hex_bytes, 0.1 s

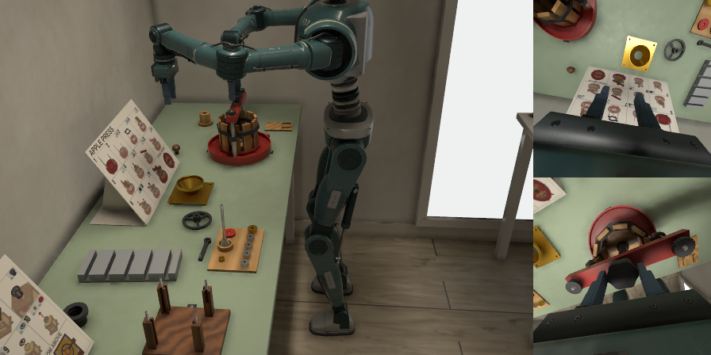R -143 729 1871, 0 100 -1, 27 1 96, 53. L -340 638 1627, 0 100 -1, -12 -1 -99, 44. Base. Camera 973, -2 51 86, 100 4 0

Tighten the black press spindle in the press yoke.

7FF7FA804804802ABE9A980080080080080080098A800800800
